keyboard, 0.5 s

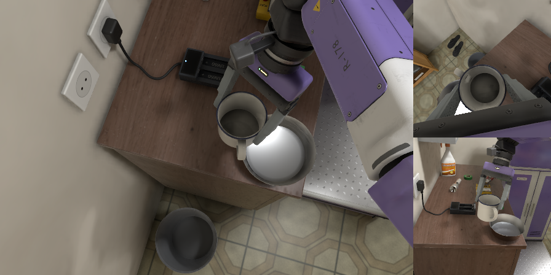R 34 520 186, -31 90 -29, -69 -1 72, 86. Camera 1516, -5 96 28, 100 5 0

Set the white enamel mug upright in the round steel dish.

> d81 f10 s20 e6 x12
